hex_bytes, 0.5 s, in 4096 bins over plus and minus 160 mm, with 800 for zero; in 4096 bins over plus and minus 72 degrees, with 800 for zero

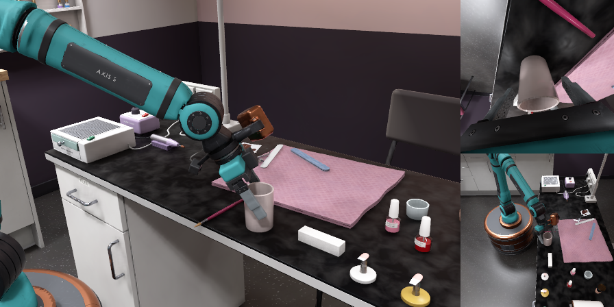R 42 468 872, 50 87 -3, 6 0 100, 95. Camera 529, -2 38 93, 100 5 0

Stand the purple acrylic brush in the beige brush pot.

A8F80B4E475880B6DB6A9
